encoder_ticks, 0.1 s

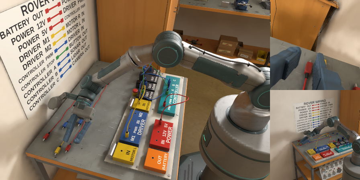R joints -6 68 64 76 67 48, 737 302 47, 4 90 -43, 100 -1 8, 26. Torso joints 53. Base. Camera 391 710 726, 16 -75 -65, -97 -25 5
1975,2819,2775,2912,2808,2593,26,53,0,0,2048

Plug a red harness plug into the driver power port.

1976,2822,2771,2911,2809,2594,26,53,0,0,2048
